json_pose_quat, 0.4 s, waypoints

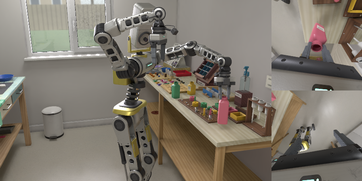R 302 -355 1331, 0 0 -100, 0 -100 0, 110. L 585 11 1062, 9 -18 -98, 90 43 1, 35. Base. Camera 721 -1505 1534, -41 87 -28, 91 42 -1
{"right": {"position": [0.302, -0.355, 1.331], "rotation": [0.000, -1.000, 0.001, 0.000], "gripper": 0.110}, "left": {"position": [0.585, 0.011, 1.062], "rotation": [0.086, 0.534, 0.840, -0.051], "gripper": 0.035}, "base": [0.000, 0.000, 0.000]}

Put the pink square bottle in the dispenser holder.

{"left": {"position": [0.591, 0.080, 1.088], "rotation": [0.094, 0.308, 0.946, -0.031], "gripper": 0.031}}
